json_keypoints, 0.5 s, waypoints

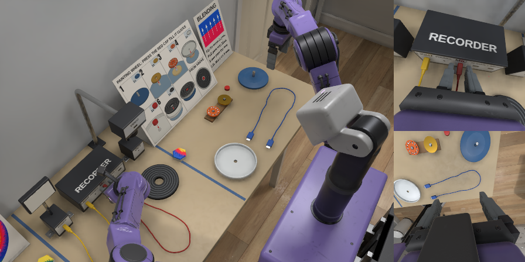R 419 -565 250, 0 0 -100, 0 -100 0, 94. L 690 103 50, 71 -3 -71, -5 -100 0, 28. Base. Camera 61 468 1172, 36 -51 -78, -84 -55 -2
{"right": {"points": [419.3, -564.6, 370.2, 419.4, -507.6, 250.2, 419.3, -621.6, 250.2]}, "left": {"points": [605.5, 106.9, 134.4, 689.3, 79.1, 49.7, 691.6, 126.9, 49.8]}, "base": [0.0, 0.0, 0.000]}

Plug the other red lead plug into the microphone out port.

{"right": {"points": [419.8, -564.6, 369.9, 419.8, -507.6, 249.9, 419.8, -621.6, 249.9]}, "left": {"points": [558.6, 98.6, 152.1, 642.4, 70.9, 67.3, 644.7, 118.8, 67.5]}, "base": [0.5, 0.0, 0.000]}
